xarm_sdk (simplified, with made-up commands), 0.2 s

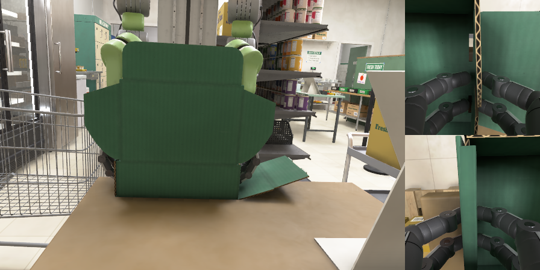R 592 -142 20, 0 0 -100, 2 100 0, 3, tips 18 -11 144, 18 9 143, -18 9 143, -18 -11 144. L 602 97 24, 8 0 -100, 2 100 0, 8, tips 18 14 143, 18 -9 142, -18 -11 142, -18 12 143. Base. Camera 1224 -35 253, -97 9 -21, 8 100 5
right.set_servo_cartesian([591.6, -142.4, 20.3, -179.9, 0.0, 178.9])
right.set_gripper_position(23)
right.move_thumb(18.2, -10.6, 143.7)
right.move_index(18.4, 8.8, 143.0)
right.move_middle(-18.4, 8.8, 143.1)
right.move_ring(-18.4, -10.6, 143.6)
left.set_servo_cartesian([601.8, 96.6, 23.6, -179.8, 4.4, 178.8])
left.set_gripper_position(51)
left.move_thumb(18.5, 14.1, 143.2)
left.move_index(18.4, -9.5, 141.5)
left.move_middle(-18.4, -10.8, 142.3)
left.move_ring(-18.4, 12.0, 142.9)
base.move(0.0, 0.0, 0.0)

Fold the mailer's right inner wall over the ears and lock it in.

right.set_servo_cartesian([591.2, -141.9, 19.1, -180.0, -0.1, 179.0])
right.set_gripper_position(0)
right.move_thumb(18.2, 4.1, 136.2)
right.move_index(18.4, -13.1, 131.3)
right.move_middle(-18.4, -14.3, 130.5)
right.move_ring(-18.4, 14.6, 130.1)
left.set_servo_cartesian([602.3, 99.5, 58.9, -179.9, 4.4, 178.8])
left.set_gripper_position(153)
left.move_thumb(18.5, 21.6, 145.2)
left.move_index(18.4, -19.6, 144.6)
left.move_middle(-18.4, -19.9, 145.4)
left.move_ring(-18.4, 22.1, 144.9)
base.move(0.1, 0.0, 0.0)
